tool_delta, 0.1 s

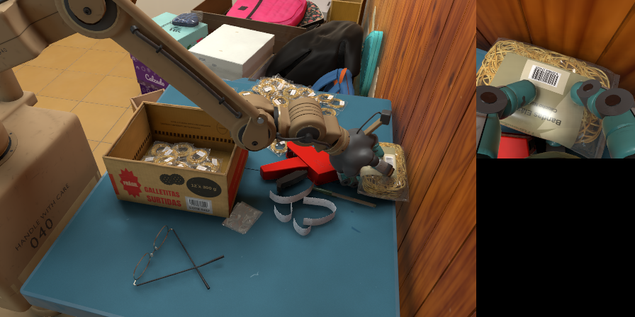R 289 573 587, 78 62 7, -23 39 -89, 54, tips 0 -32 121, 24 14 121, -46 26 119. Camera 630, -1 68 73, 100 2 0

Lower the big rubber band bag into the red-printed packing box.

R498502504501502500486t500507497i488493497m506497500
